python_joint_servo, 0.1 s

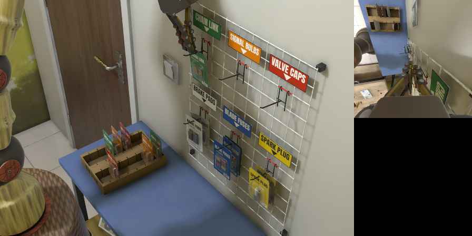R joints -25 8 15 85 -13 64 -73, 608 209 566, 21 -12 -97, 95 24 18, 3. Torso joints 407. Base. Camera 133 -851 1249, 29 71 -64, 92 -39 -1
arm.servo_j([-0.435, 0.146, 0.260, 1.483, -0.224, 1.110, -1.282])
arm.gripper.move(0.003)
torso.move(0.407)
base.move(0.000, 0.000, 0.000)

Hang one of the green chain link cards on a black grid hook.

arm.servo_j([-0.435, 0.147, 0.255, 1.476, -0.223, 1.123, -1.284])
arm.gripper.move(0.015)
